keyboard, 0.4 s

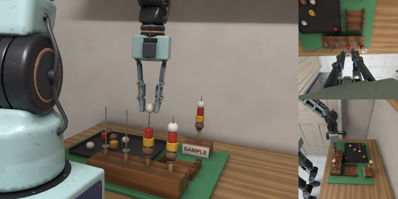R 8 185 776, 0 100 -1, 99 0 -17, 27. Base. Camera 1256, 1 22 98, 100 -3 0

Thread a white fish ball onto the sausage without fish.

> f33 x3
